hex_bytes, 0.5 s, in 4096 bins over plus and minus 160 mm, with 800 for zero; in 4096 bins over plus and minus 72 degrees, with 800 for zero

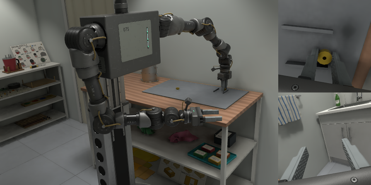R 323 506 1121, 100 0 -9, -9 0 -100, 64. L 564 614 1816, 0 100 -1, 75 1 66, 24. Base. Camera 1438, -2 32 95, 100 7 0

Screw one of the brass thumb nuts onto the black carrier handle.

8008008008008008006BB8057FD69A800800800E56800800800
